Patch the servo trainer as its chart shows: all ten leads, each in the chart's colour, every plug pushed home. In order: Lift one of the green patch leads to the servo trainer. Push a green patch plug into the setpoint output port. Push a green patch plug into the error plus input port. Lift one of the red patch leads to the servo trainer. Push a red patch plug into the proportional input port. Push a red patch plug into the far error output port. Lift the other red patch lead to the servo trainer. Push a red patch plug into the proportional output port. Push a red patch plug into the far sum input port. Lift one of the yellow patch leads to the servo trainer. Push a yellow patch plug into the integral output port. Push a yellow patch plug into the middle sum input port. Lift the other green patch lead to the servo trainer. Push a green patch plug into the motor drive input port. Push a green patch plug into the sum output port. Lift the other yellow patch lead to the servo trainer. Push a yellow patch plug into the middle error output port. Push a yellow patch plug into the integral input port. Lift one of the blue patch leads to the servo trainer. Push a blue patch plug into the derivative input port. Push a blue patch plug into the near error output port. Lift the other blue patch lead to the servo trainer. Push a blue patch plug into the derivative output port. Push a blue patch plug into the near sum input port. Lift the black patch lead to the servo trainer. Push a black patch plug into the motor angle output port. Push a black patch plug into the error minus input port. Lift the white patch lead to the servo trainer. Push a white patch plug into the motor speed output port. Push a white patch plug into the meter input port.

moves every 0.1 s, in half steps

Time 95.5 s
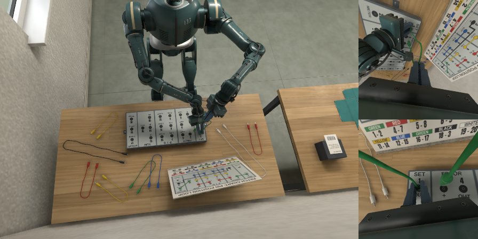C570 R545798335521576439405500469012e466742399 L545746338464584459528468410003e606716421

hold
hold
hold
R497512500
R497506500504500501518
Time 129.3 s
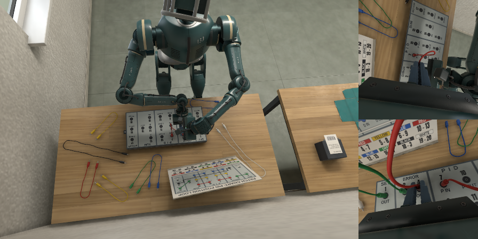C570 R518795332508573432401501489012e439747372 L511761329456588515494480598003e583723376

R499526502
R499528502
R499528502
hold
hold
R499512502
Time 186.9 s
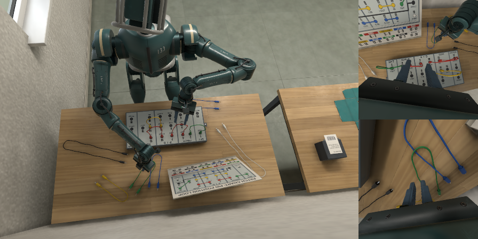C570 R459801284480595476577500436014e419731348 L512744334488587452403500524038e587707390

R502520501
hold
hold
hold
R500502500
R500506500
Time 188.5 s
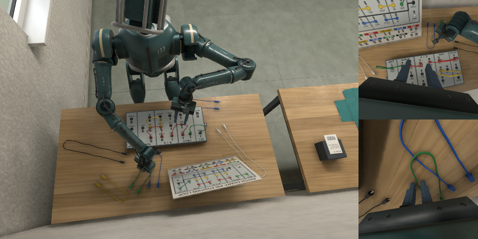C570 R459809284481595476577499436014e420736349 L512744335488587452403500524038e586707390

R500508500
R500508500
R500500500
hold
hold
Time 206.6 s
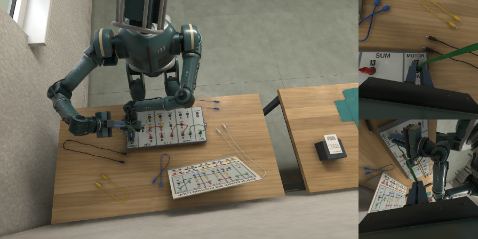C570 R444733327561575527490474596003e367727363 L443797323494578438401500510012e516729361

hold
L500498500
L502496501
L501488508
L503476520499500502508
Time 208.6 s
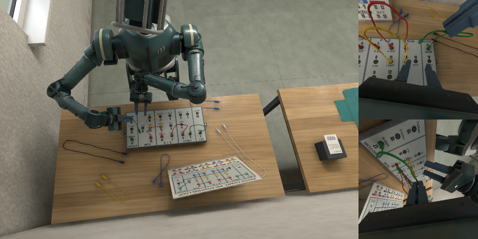C570 R449753341561575526490474596003e360736371 L458770354493577436401500511038e529712360

R505524516
R503518512
R503512510
R502506504
hold
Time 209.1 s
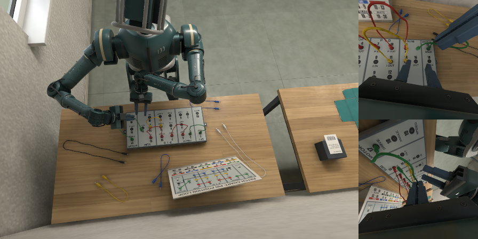C570 R450758344561575527490474596003e359738372 L458770354493577436401500511038e529712360

hold
hold
hold
hold
hold
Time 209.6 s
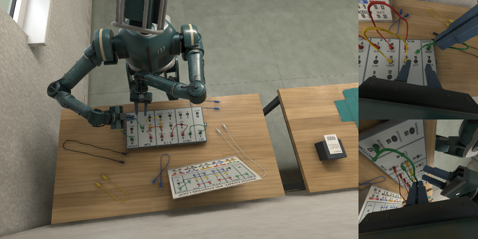C570 R450758344561575527491474596003e359738372 L458770354493577436401500511038e529712360

hold
hold
hold
hold
hold
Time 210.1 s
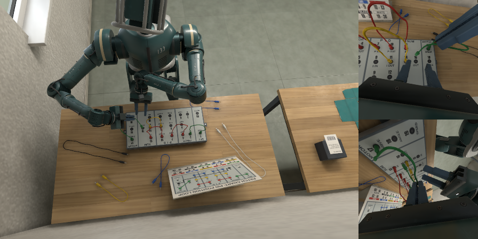C570 R450758344561575527491474596003e359738372 L458770354493577436401500511038e529712360

hold
hold
hold
hold
hold
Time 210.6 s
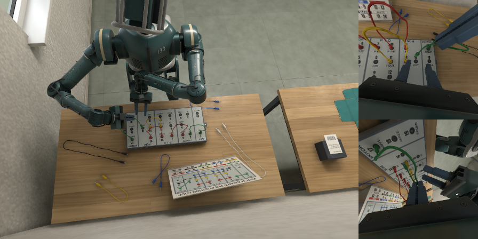C570 R450758344561575527491474596003e359738372 L458770354493577436401500511038e529712360

hold
L500518480494500501496
L499538459489500502492
L499546452487500500500
L498542456489500502500
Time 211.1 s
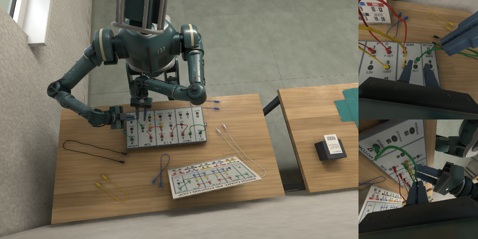C570 R450758344561575527491474596003e359738372 L458776347493573432401500510030e529715360

L497540460
L497536465e497516500
Re496496502 L497522478
hold
hold
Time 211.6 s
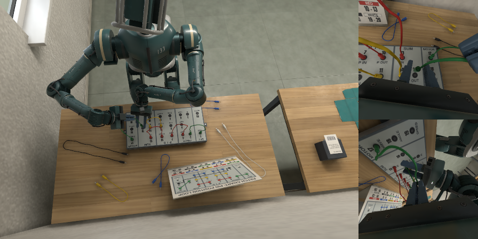C570 R450757344561575526491474596003e359737372 L458783340493571430401500510030e529718360

L502500501500500500470
hold
hold
hold
hold
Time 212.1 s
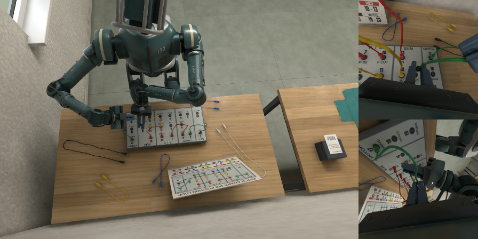C570 R450758344561575526491474596003e359737372 L458783340493571430401500510012e529718360

hold
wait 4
R501514496 L498514503503500500500
R500530490 L497530508504500501500
R500538487 L496536509506500502500
R502536487 L497534508506500502500
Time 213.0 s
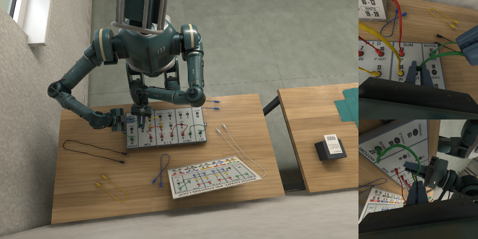C570 R450763342561575527491474596003e359739372 L457788341492573432401499510012e529722360

R502536487 L498528506
R501538488 L499522502
R500538487 L500520500
R500534487 L500516500
R500522493 L500510500
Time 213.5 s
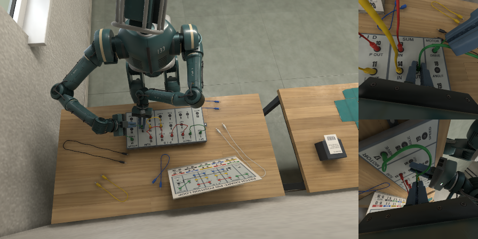C570 R451773339561575527490474596003e361743372 L457794341492573432401499510012e528726360

hold
L499504502
hold
L499506502
L499512502
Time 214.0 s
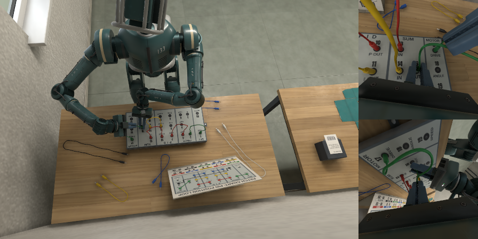C570 R451774339561575526491474596003e361743372 L457795341492573432401499510012e528726360

L502520501e497504500
L502524501
L502528501
L502526501
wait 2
L500512503
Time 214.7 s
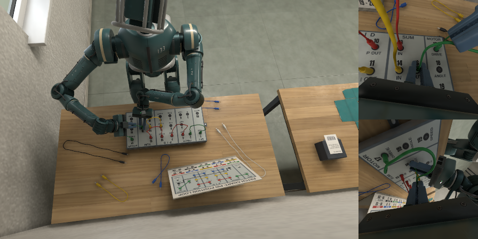C570 R451773339561575526491474596003e361743372 L457797341492572431401499510012e527727360

R500500497501500498517 L500506503504500501518
L500504503
R500500500500500500500
L501498498
R498498499 L502496501
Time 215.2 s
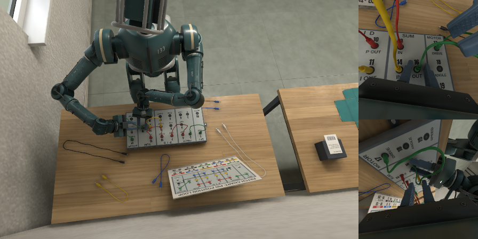C570 R451774339561575526491474596020e361743372 L457798342492573433401498510030e528728360

R491488496 L503488510
R479474492500500500494 L502474521500500500508
R466460485 L503458532
R460450477497498500500 L505442536501502498500e501466498
R465444463487492500500 L505428529505504496500e508450496
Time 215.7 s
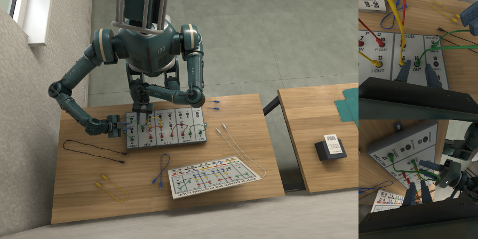C570 R444765335561575526490475596014e359740373 L458789348491574433401498511038e529723360

R474446448474486501500e502482491 L504416518508504496500e517444500
R487450430462480501500e521476473 L502408504511506496500e524442505
R497450418450472503500 L501400496512508497500e532440507
R499452412446468505500 L500396493514508498500e529438512
R499460409447468507500 L500398493514508495500
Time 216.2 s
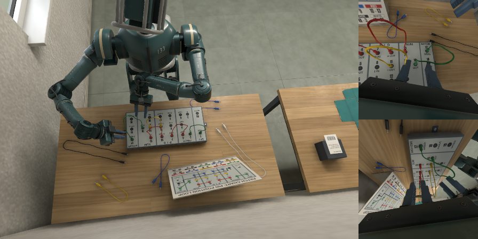C570 R440751317556583509470510595014e364733366 L459763350489580441401499517038e535707361

R500472404448468509500 L500408480514508495500
R500482400447468510500 L503420467512508497500
R502494398449468511500 L505444464511508498500
R500500397449466514500 L503468467508506499500
R499508399450466517500 L501486478
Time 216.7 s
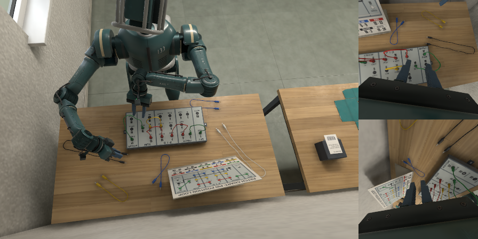C570 R440747290548586484441545567014e376728357 L459745342488587451403500524038e540700364

R498520406450468520500e530490483
R500538417450468523500
R499556429450468523500
R499574439454468525500
R498584446454468528500 L500500500
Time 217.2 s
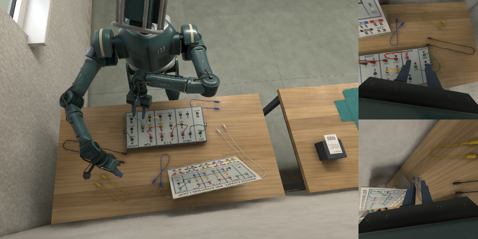C570 R439756271539583461419551528014e381730355 L459744341488587452403500524038e541700364

R499588449454468531500
R497590450455470533500
R499588452456472535500
R501586453456472535500e517532500
R498584456463476532500
